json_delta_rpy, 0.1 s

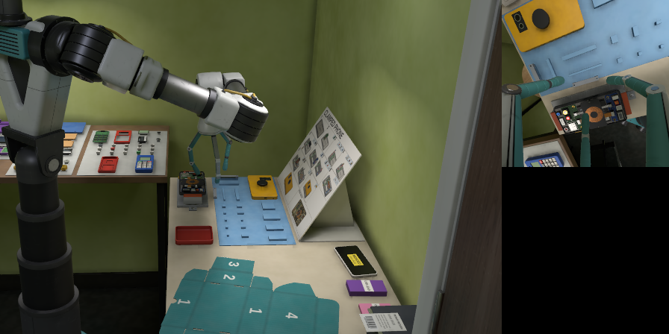R 525 -176 881, 10 0 -100, -98 16 -10, 86, tips 0 -49 199, 43 25 199, -43 25 200. Base. Camera -912 -1261 1677, 77 50 -39, 56 -82 4

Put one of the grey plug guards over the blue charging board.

{"arm": {"position": {"x": 2.6, "y": -2.9, "z": -3.9}, "rotation": {"roll": -0.1, "pitch": -0.4, "yaw": -4.1}}}
